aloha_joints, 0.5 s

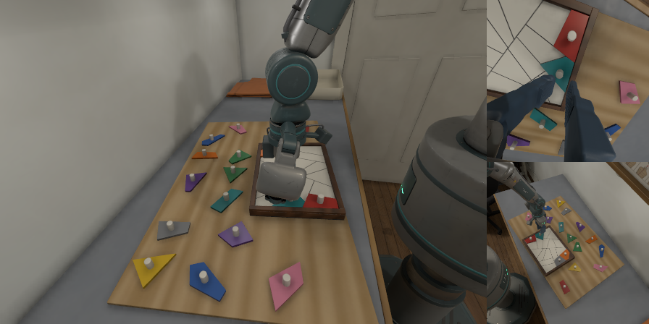R joints -38 32 122 3 26 7, 385 280 77, -1 2 -100, -48 88 2, 24. Torso joints 174. Base. Camera 222 606 428, 52 -62 -59, -80 -59 -8
[-0.657, 0.553, 2.129, 0.052, 0.449, 0.115, 0.26, 0.174, 0.000, 0.000, 0.000]

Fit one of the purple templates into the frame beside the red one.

[-0.759, 0.705, 1.810, -0.001, 0.622, 0.781, 0.26, 0.174, 0.000, 0.000, 0.000]
